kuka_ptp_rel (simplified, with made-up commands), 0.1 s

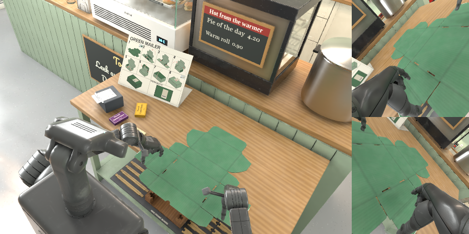R joints 34 44 -37 111 45 -76 20, 467 -202 850, -7 -2 -100, 92 39 -7, 70, tips 15 -12 123, 16 101 125, 7 44 75, -10 40 66, -22 39 60. L joints 28 37 -31 114 35 -80 22, 458 184 839, -5 1 -100, -94 33 5, 51, tips 15 -1 124, 16 -90 125, 7 -44 75, -10 -40 66, -21 -39 60. Torso joints 297. Base. Camera -140 -371 1896, 58 42 -70, 62 -78 5

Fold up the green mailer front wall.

R: PTP_REL {A1 1.06, A2 -0.90, A3 -0.84, A4 -1.21, A5 1.86, A6 0.85, A7 -3.86}
R: GRIP(70.2)
L: PTP_REL {A1 -0.14, A2 0.28, A3 -0.39, A4 -0.19, A5 1.43, A6 1.37, A7 -2.28}
L: GRIP(35.3)
L: SET_thumb({thumb_x 0.0, thumb_y -4.4, thumb_z -7.2})
L: SET_index({index_x 0.0, index_y 5.4, index_z -7.8})
